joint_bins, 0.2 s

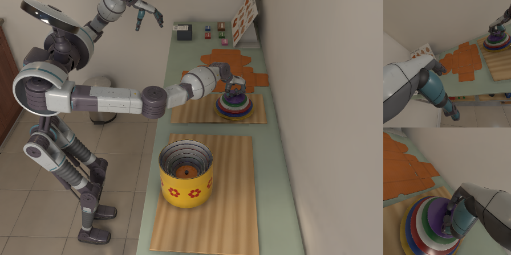R joints 101 -3 -87 50 62 -52 30, 912 251 98, 1 1 -100, 88 48 1, 8, tips 24 37 134, 26 76 135, 9 54 93. L joints 1 65 64 135 71 -109 37, 403 554 370, 0 0 -100, -92 -38 0, 119, tips 21 14 152, 30 -130 154, 6 -130 154. Torso joints 491. Base. Camera 796 -1473 1373, -6 75 -66, 100 6 -2

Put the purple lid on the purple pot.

128 128 128 129 128 128 128 16 128 128 128 129 126 128 128 128 128 128 128 128 128 128 128 128 255 128 128 128 128 128 128 128 128 128 128 128 128 128
